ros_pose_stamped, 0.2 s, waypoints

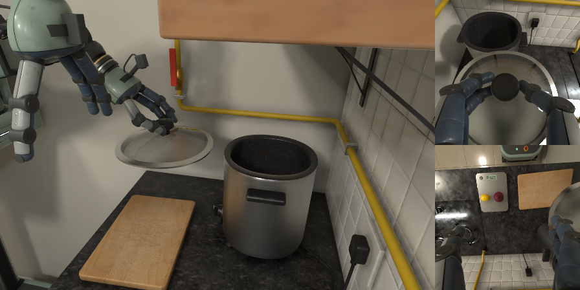R 647 -177 406, 0 0 -100, 0 100 0, 126, tips 0 -75 146, 12 74 147, -12 74 147. L 684 54 315, 73 2 -68, 3 -100 0, 33, tips 0 24 145, 12 -27 146, -12 -24 146. Camera 908 -484 552, -17 88 -44, 98 20 2
right_pose: {position: {x: 0.6468, y: -0.1770, z: 0.4056}, orientation: {x: 0.000, y: -1.000, z: 0.000, w: 0.001}}
right_gripper: {position: 0.1261}
right_thumb: {thumb_x: 0.0000, thumb_y: -0.0749, thumb_z: 0.1456}
right_index: {index_x: 0.0115, index_y: 0.0736, index_z: 0.1467}
right_middle: {middle_x: -0.0115, middle_y: 0.0736, middle_z: 0.1468}
left_pose: {position: {x: 0.6838, y: 0.0536, z: 0.3151}, orientation: {x: -0.916, y: -0.014, z: -0.400, w: 0.007}}
left_gripper: {position: 0.0325}
left_thumb: {thumb_x: 0.0000, thumb_y: 0.0241, thumb_z: 0.1447}
left_index: {index_x: 0.0115, index_y: -0.0267, index_z: 0.1465}
left_middle: {middle_x: -0.0115, middle_y: -0.0243, middle_z: 0.1458}

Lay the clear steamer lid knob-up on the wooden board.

right_pose: {position: {x: 0.6468, y: -0.1770, z: 0.4056}, orientation: {x: 0.000, y: -1.000, z: 0.000, w: 0.000}}
left_pose: {position: {x: 0.6498, y: 0.0446, z: 0.2622}, orientation: {x: -0.916, y: -0.026, z: -0.400, w: 0.012}}
left_gripper: {position: 0.0179}
left_thumb: {thumb_x: 0.0000, thumb_y: 0.0041, thumb_z: 0.1373}
left_index: {index_x: 0.0115, index_y: -0.0097, index_z: 0.1415}
left_middle: {middle_x: -0.0115, middle_y: -0.0093, middle_z: 0.1415}
